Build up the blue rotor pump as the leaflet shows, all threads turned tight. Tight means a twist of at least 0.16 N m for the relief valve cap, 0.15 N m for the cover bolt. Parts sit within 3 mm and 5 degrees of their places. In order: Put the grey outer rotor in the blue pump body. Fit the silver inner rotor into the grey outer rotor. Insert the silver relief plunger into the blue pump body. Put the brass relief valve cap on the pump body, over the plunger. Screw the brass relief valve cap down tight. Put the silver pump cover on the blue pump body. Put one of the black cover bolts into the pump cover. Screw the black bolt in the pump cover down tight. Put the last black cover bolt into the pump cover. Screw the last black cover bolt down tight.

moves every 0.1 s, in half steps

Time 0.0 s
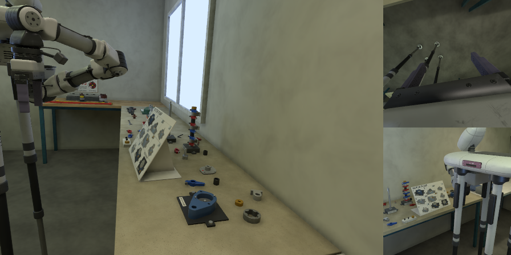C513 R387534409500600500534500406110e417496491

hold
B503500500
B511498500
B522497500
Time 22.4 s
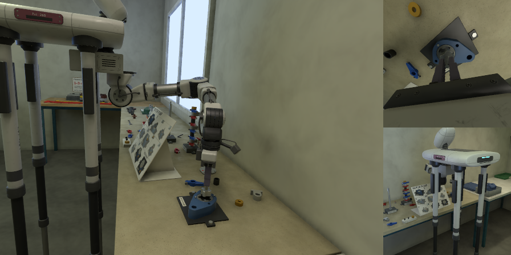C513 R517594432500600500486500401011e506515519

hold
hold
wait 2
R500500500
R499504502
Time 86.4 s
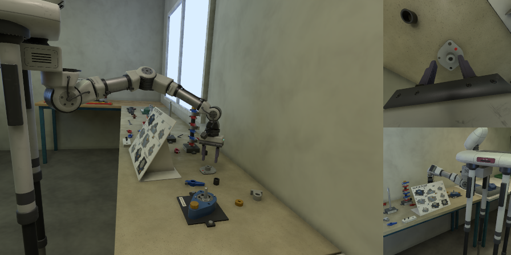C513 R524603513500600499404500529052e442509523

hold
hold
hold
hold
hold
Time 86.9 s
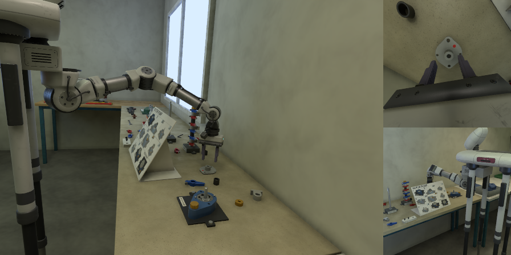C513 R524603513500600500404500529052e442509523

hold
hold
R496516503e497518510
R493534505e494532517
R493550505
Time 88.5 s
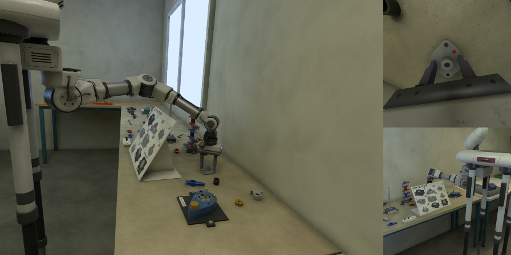C513 R523614514500600500404500529052e442518525

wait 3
R500500500500500500460
R500500500500500500460
R500500500500500500460
hold
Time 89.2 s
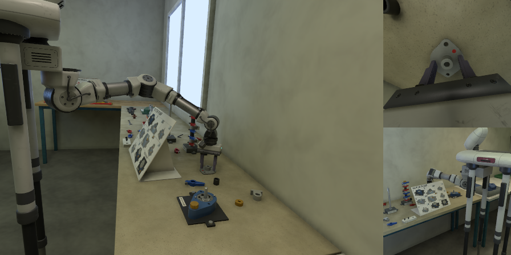C513 R523614514500600500404500529045e442518525

R500500500500500500460
R500500500500500500469
hold
hold
R500496500
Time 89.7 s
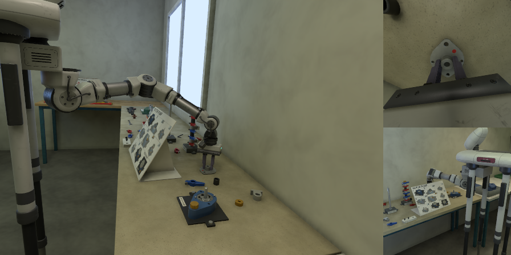C513 R523614514500600500404500529027e442518525

R500480500
R500460496500498500500
R497436480500490500500e491452495
R492422458500484500500e491450495
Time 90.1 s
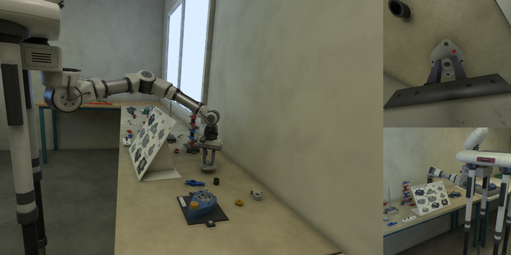C513 R523606512500600500403500525027e441514525

R489420420500476500500e492454494
R484434391499468502500e498470490
R482454367497464501500e511476479
R481470360500462500500e521480468
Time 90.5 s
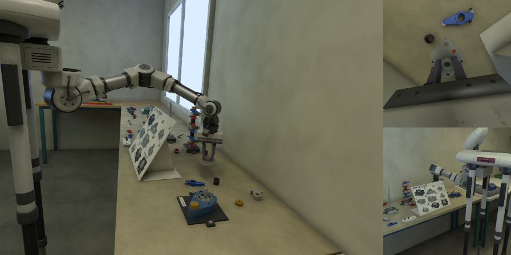C513 R520594490500600500400500504027e441506523

R483480357500460500500e526494466
R484484355500458500500e534494455
R488488357497458501500e541492442
R490486356500460500500e544492432
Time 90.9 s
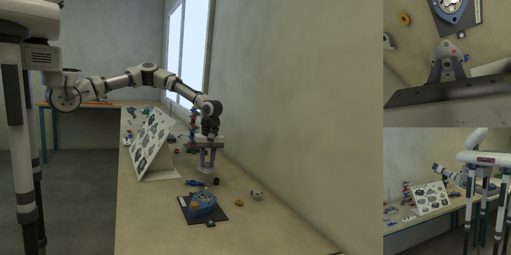C513 R518591462500600500403500475027e447504514

R491488359500464500500e544512435
R491492363500468500500e544516432
R495500387497474501500e536512438
R497506413498482499500e527506447
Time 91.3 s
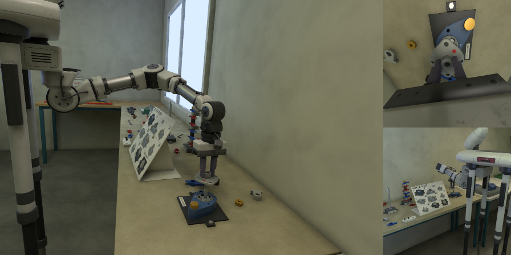C513 R516589438500600500409500458027e456506500

R497514453e515508470
R500516482
R500510500
R499504502
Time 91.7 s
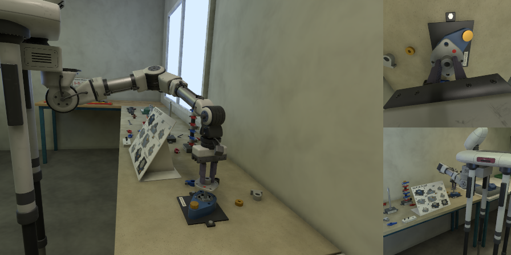C513 R516592432501600500411500454027e458507496

hold
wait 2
R501500503
R500504504500498500500
R498508504
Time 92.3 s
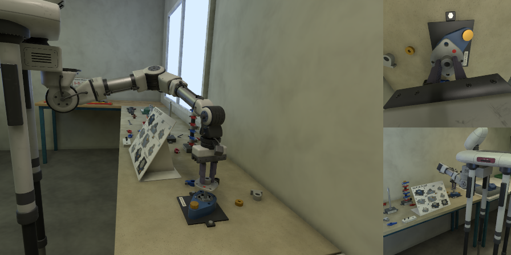C513 R516593433501600500411501454027e458508497

R499510502
R500510500
R500512500
R500512500
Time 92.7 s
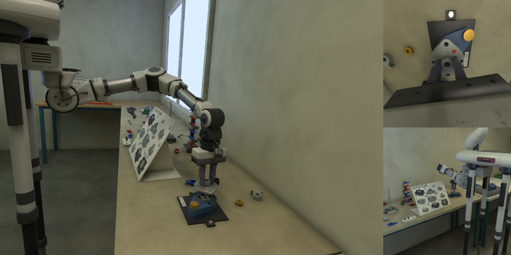C513 R516595433501600500411500454027e458509497

R500512500
R500510500
R500510500
R500510500
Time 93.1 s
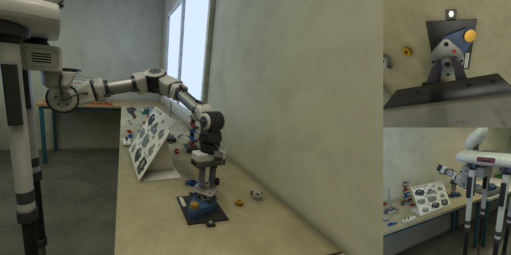C513 R516597433501600500411500454027e459510497

R500510500
R500510500502500501500
R500510500
R500510500
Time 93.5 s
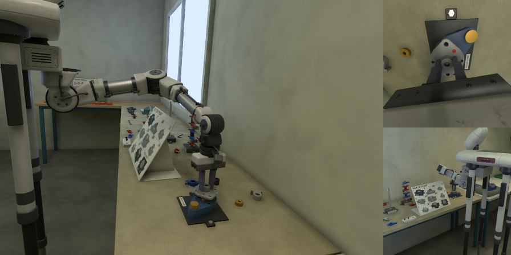C513 R516600433500600500411500454027e459512496

R500510500e501502498
R500510500e501502498
R500510500e501502498
R499512502e499502502
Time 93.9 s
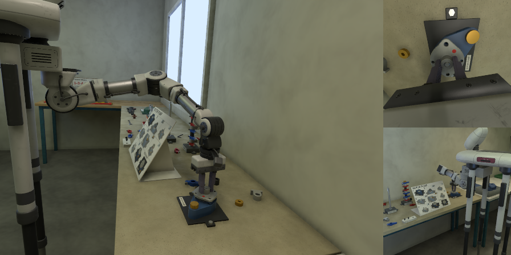C513 R516602433500600500411500454027e460512496

R500512500
R500510500
R500510500
R500508500
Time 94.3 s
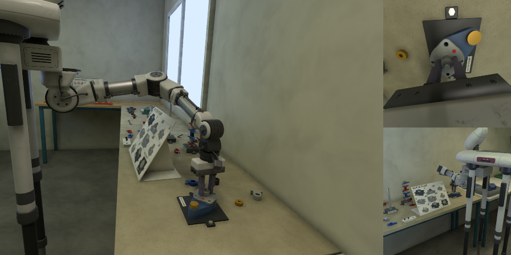C513 R516604433500600500411500454027e460514496

hold
hold
R499502502500500500513
hold
hold
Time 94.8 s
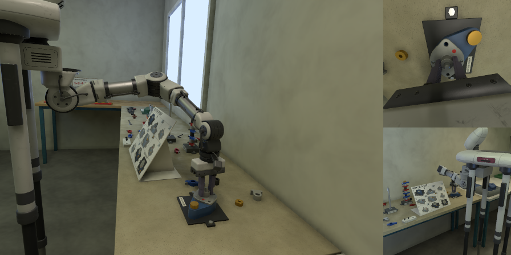C513 R516604433500600500411500454032e460514496

R500502500
hold
hold
R500490500
R500472500
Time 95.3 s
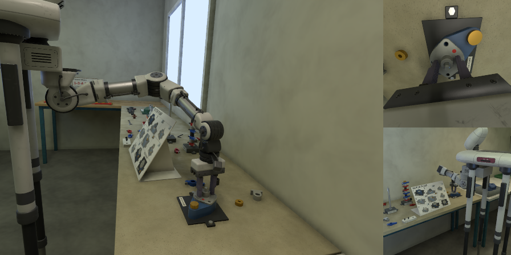C513 R516605433500600500411500454040e460514496

R500454500
R500446500e492470503
R500448500e490468502
R500452500e493474501
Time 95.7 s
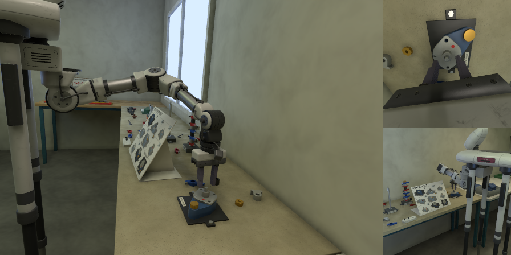C513 R516595433500600500411500454040e458509497

R500464500e494484504
Re497490501
hold
hold
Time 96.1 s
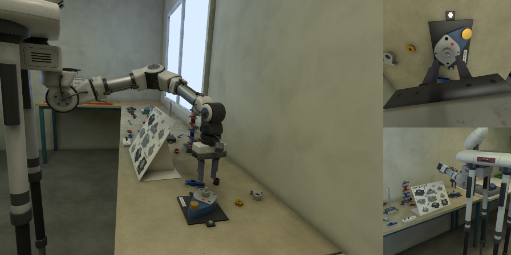C513 R516590433500600500411500454040e458506497

R500500500
B499500500
B491500500
B476499500
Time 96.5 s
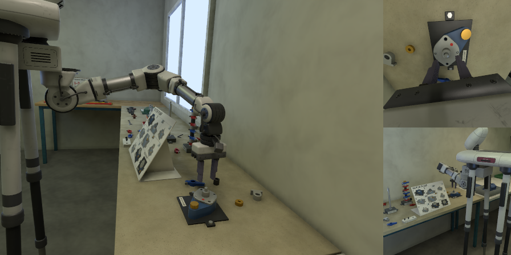C513 R515590432500600500411500454040e457506496

B459499500
R496494495500500500500 B448498499
B445498499
B451498500
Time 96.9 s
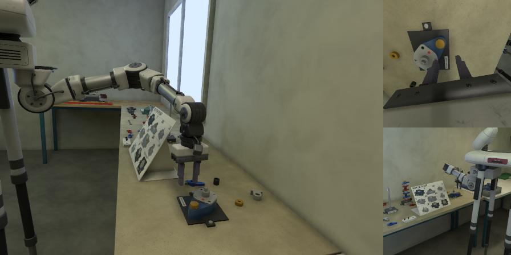C513 R497590421500600500411500454040e442506486

B465499500
B483500500
R503504504
hold
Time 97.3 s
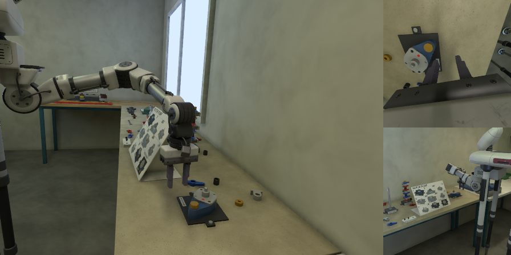C513 R492590418500600500411500454040e433506481

hold
hold
hold
hold
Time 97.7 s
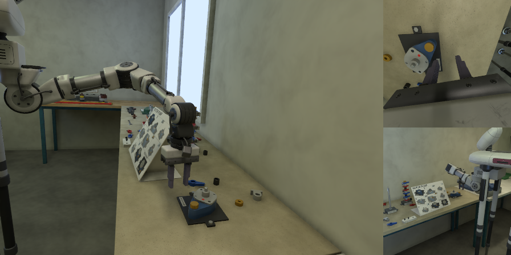C513 R492590418500600500411500454040e434506481

R483502516
R462502535500498500500
R438502560500496500500
R421504576500496500500e447494592
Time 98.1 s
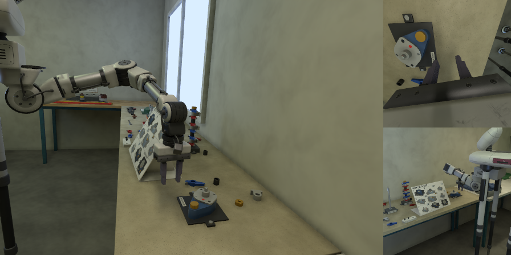C513 R483590426500600500412500452040e430504489

R406504591500494500500e432504607
R399504597499494502500e417512615
R397504600501494503500
R396506602501492503500
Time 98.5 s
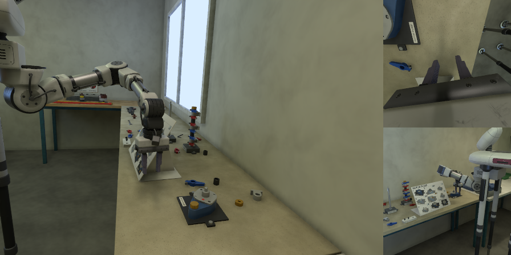C513 R463591444500600500414500449040e414505510

R399506606502492501500e388508593
R403506608500492500500e377518588
R407506612499492502500e367510576
R412504615501492503500e363494558
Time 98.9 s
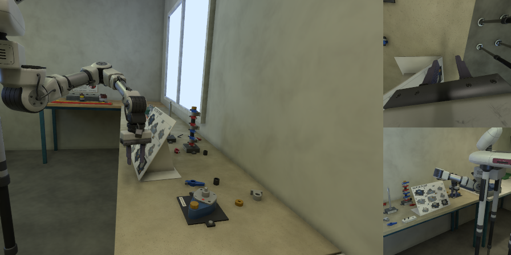C513 R444592466500600499417500444040e389507528

R417504619502492501500e357490544
R422506622502492501500e353492533
R428506625499492502500e355492520
R431504627499492502500e362492506
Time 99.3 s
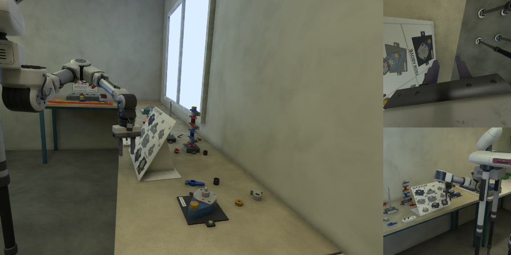C513 R429593490500600499420500440040e360505535

R435504628500490500500
R440504631502490501500
R446504632502492501500e399504487
R450504634502492501500e419502483
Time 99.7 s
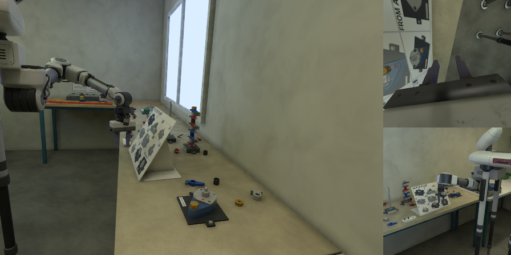C513 R417594516500600500424500435040e336506534

R453504636500492500500e434506484
R457504637500490500500e447514489
R463504638500492500500e465516493
R468504638502492501500e479518498
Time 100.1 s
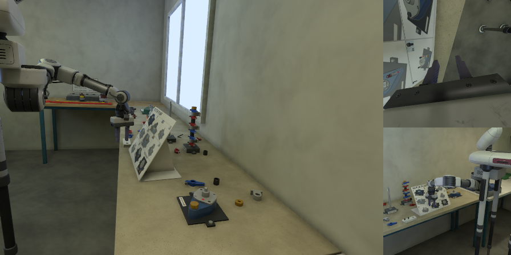C513 R409594543500600499428500431040e324508531

R471504640502492501500e492522503
R473502641502492501500e505522507
R478504641501492498500e517524511
R480504640501494498500
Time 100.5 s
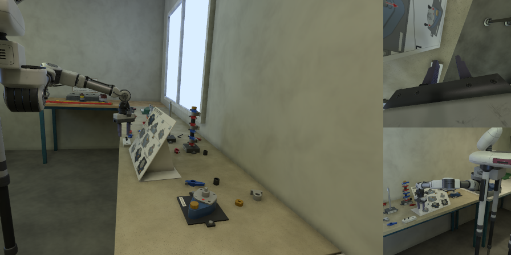C513 R403595572500600499432500427040e325513533

R481508639503494499500
R482512632502494501500e550538521
R487522610e550534516
R492528581502498501500
